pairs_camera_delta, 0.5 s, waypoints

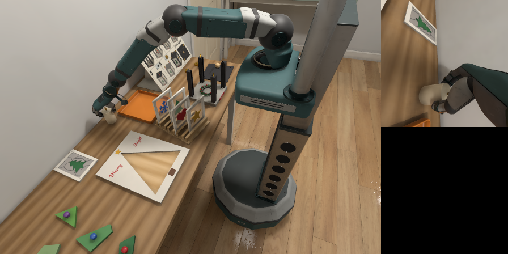R -419 -72 1054, -5 40 92, -92 34 -19, 43, tips 15 16 125, 21 74 125, 4 74 126. Base. Camera 1567, -9 -67 -74

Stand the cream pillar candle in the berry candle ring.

position x=-3 y=-20 z=-23 grip=-15 thumb thumb_x=+1 thumb_y=+20 thumb_z=-3 index index_x=-1 index_y=-12 index_z=-2 middle middle_x=+0 middle_y=-8 middle_z=-2 | base forward=+0 left=+0 turn_left=+0.0
